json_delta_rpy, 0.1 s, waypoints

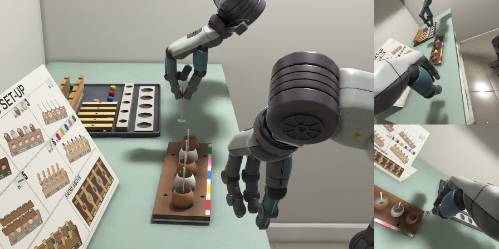R 611 -182 151, 8 -2 -100, 95 -31 8, 0, tips 21 48 153, 25 69 155, 9 54 91. L 637 349 140, -1 0 -100, -15 99 0, 20, tips 21 -38 153, 30 -78 155, 6 -78 154. Base. Camera 923 974 559, -25 -89 -38, -96 26 2

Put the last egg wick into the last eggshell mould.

{"right": {"position": {"x": -4.6, "y": 31.9, "z": -2.0}, "rotation": {"roll": -0.3, "pitch": 0.2, "yaw": 3.2}, "thumb": {"thumb_x": 0.2, "thumb_y": 0.8, "thumb_z": -0.8}, "index": {"index_x": 0.1, "index_y": -1.6, "index_z": -0.5}, "middle": {"middle_x": 0.0, "middle_y": 0.0, "middle_z": -0.1}}, "left": {"position": {"x": 0.4, "y": 0.2, "z": 1.0}, "rotation": {"roll": -0.1, "pitch": -0.1, "yaw": 0.0}, "thumb": {"thumb_x": -0.2, "thumb_y": 0.0, "thumb_z": 0.0}, "index": {"index_x": 0.0, "index_y": -0.2, "index_z": 0.1}, "middle": {"middle_x": 0.0, "middle_y": -0.1, "middle_z": 0.0}}, "base": {"forward": 0.1, "left": 0.2, "turn_left": 0.0}}
